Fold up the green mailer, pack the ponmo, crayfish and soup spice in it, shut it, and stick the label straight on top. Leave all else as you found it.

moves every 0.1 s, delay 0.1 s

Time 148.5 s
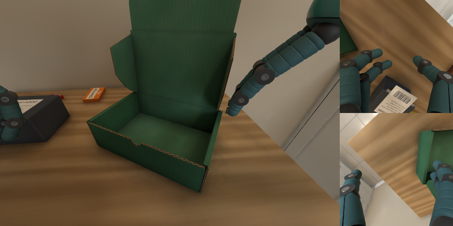C535 R538523282496600502409495542126t500425646i512574647m488574646e612462256 L437531283511598486424499435047t500540646i512467647m488485647e366455258 E512535

L549500520501489500500m500506500
L549500520500489500500m500506500
L549500520500489500500t500499500i500501500m500501500
L549500521501489500500t500495499i500504499m500502498
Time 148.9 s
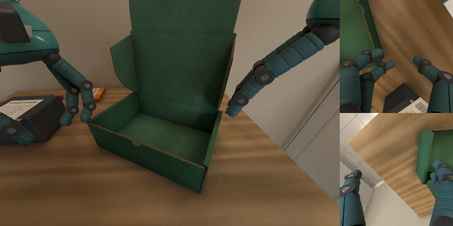C535 R538523282496600502409495542126t500425646i512574647m488574646e612462256 L459531292513598488436499423043t500540646i512467647m488492647e379471279 E512535

L549500521501490500500t500497500i500504500m500503500
L549500522500490500500t500495500i500505500m500503500
L547503521500490500500t500495500i500505500
L538513517501491499500t500495500i500505500
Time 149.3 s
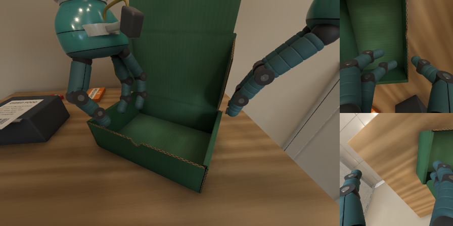C535 R538523282496600502409495542126t500425646i512574647m488574646e612462256 L483531303514599491451499413035t500535646i512472647m488495647e404480295 E512535

L526525513501494499500t500495500i500505500
L513538507t500495500i500505500e512518500
L504546502t500495500i500505500
L500539500t500495500i500505500
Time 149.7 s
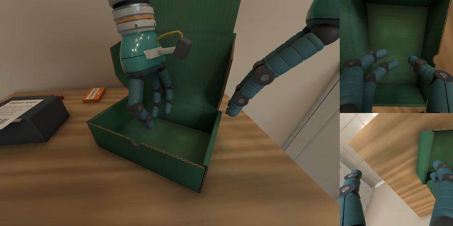C535 R538523282496600502409495542126t500425646i512574647m488574646e612462256 L493545308515599492458499409025t500529646i512477647m488496647e411488296 E512535

L499527499500499500500t500495500i500505500
L500513500t500495500i500505500
Lt500495500i500505500
Lt500495500i500505500
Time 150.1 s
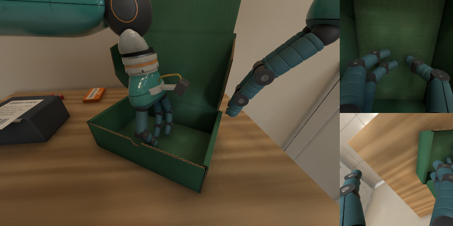C535 R538523282496600502409495542126t500425646i512574647m488574646e612462256 L493554308515599492459499409017t500524646i512482647m488497646e411492295 E512535

Lt500495500i500505500
Lt500495500i500505500
Lt500495500i500505500
Lt500495500i500505500
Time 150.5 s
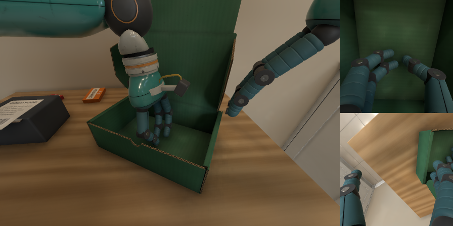C535 R538524282496600502409495542126t500425646i512574647m488574646e612462256 L493554308515599492459499409007t500517646i512489647m488497646e411492295 E512535

Lt500495500i500505500
Lt500495500i500505500
Lt500495500 E509500
Lt500495500 E533500
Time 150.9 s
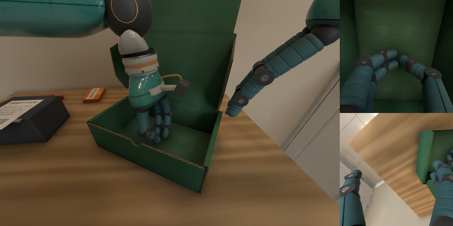C535 R538524282496600502409495542126t500425646i512574647m488574646e612462256 L493554308515599492459499409000t500512646i512494647m488497646e411492295 E512535

Lt500495500 E566500
Lt500498499i500503499m500501500 E594500
Lt500495498i500505498m500504499 E606500
Lt500492496i500507497m500506498 E597500
